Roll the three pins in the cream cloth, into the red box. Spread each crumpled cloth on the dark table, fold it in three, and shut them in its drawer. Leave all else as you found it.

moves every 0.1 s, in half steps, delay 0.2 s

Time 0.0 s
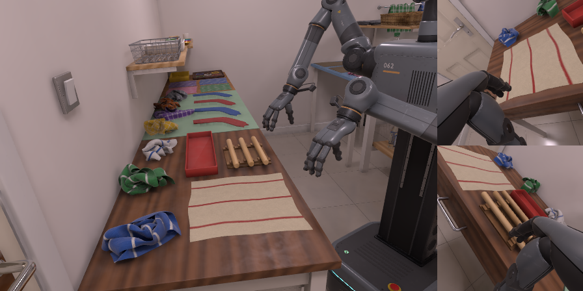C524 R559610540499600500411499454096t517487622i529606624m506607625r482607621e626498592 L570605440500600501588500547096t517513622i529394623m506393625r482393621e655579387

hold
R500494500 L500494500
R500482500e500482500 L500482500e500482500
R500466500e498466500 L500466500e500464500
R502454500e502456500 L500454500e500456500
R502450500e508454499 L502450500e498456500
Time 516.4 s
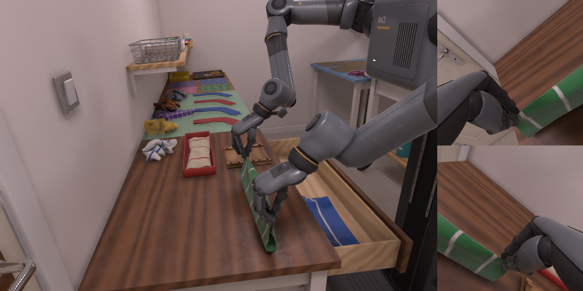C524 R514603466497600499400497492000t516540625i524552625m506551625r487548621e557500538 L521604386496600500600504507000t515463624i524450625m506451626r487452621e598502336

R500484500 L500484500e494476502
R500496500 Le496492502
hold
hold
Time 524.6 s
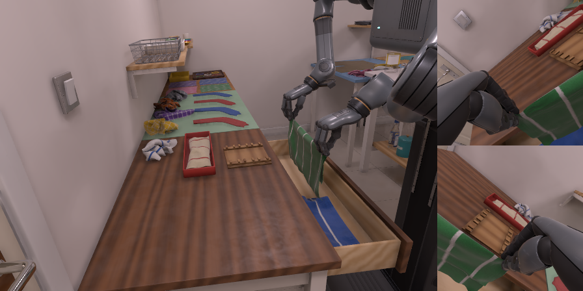C524 R567598530483599499402483493000t516539625i524551625m506550625r487548621e613484582 L573598450482598499598518507000t515463624i524450625m506451626r487452621e583533367

R508516542 L508518542
R508516542 L508516542
R506516542 L508516540500500500500e500518544
R506514540 L506514538
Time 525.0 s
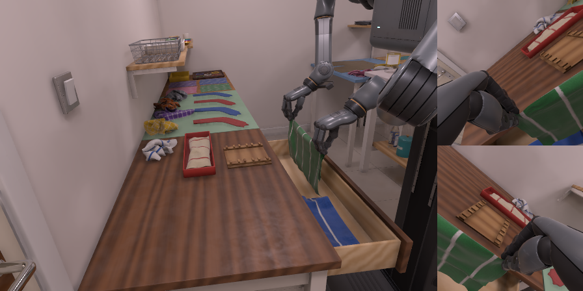C524 R569601538483598499402483493000t516539625i524551625m506550625r487548621e615482582 L574601458482598499598518507000t515463624i524450625m506451626r487452621e584539377

R506514538 L506514538
R506514536 L506514536
R506514534 L506514534
R506514534 L504512534
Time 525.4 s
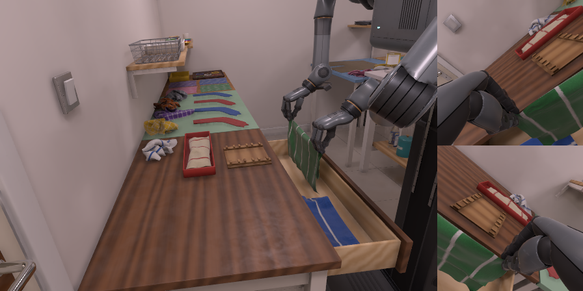C524 R570605548483598499402483493000t516539625i524551625m506550625r487548621e616482583 L576605468482598498598518508000t515463624i524450625m506451626r487452621e584543386

R505512532 L505512532
R505512530 L505512530e503506532
R503510526502500498500 L503510526
R501506516 L501506516
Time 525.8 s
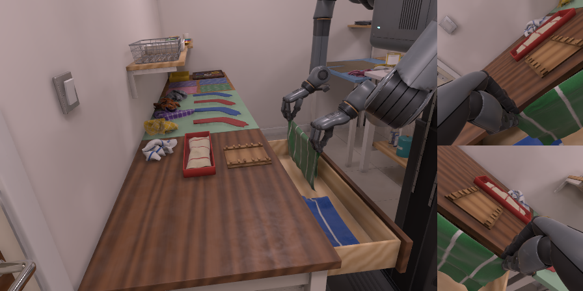C524 R571608555482598498402482493000t516539625i524551625m506550625r487548621e616483583 L577608476482598499598518507000t515463624i524450625m506451626r487452621e586546393

hold
hold
hold
hold
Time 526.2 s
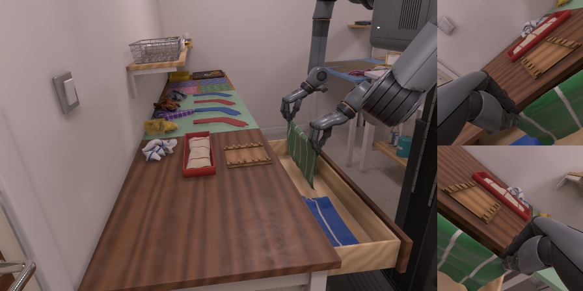C524 R572610559483599499402483493000t516539625i524551625m506551625r487548621e616483583 L578610480483598499598518507000t515463624i524450625m506451626r487452621e587547397

hold
hold
R504506500 L504506498
R510512498502500502500 L508512498
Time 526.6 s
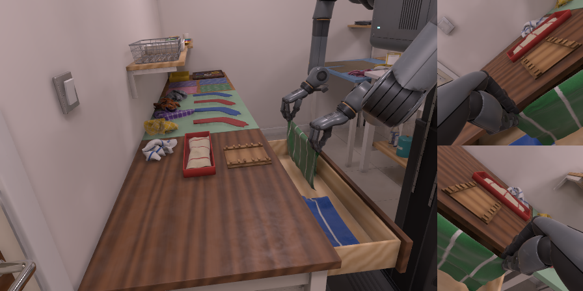C524 R572610559483599499402483493000t516539625i524551625m506551625r487548621e616483583 L578610480483598499598518507000t515463624i524450625m506451626r487452621e587547397

R512514499504502502500 L510514500
R510516500504502502500 L510514500
R508518500504500500500 L508516500
R506518498504500500500 L506518500498502500500
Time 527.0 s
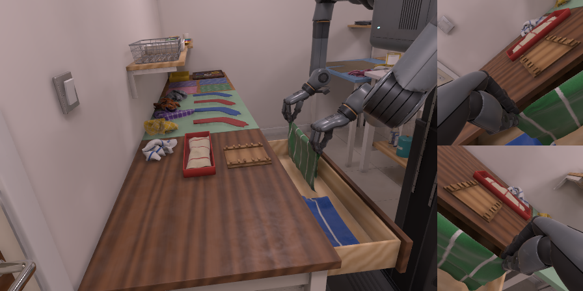C524 R573612559482598501402482493000t516539625i524551625m506550625r487548621e615485583 L579612479482598499598518508000t515463624i524450625m506451626r487452621e588548397

R502516498504500500500 L502518500
R498516498504500502500 L498518498
R494518500504502502500 L494518498
R490518498504502500500 L490516500502500500500
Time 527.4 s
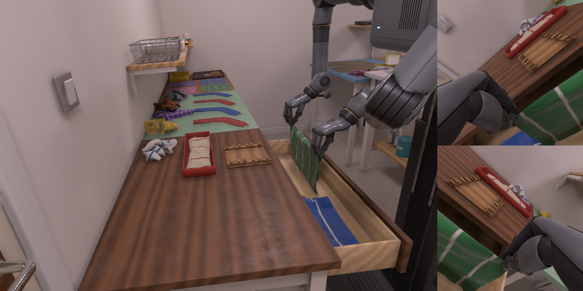C524 R575615559482598503402482493000t516539625i524551625m506550625r487548621e613489583 L580615480482598498598518506000t515463624i524450625m506451626r487452621e589549398

R484516499504500500500 L486516499
R482516497504500502500 L482518497
R480518497504502502500 L480518497e492494502
R478518497 L478518497502500502500
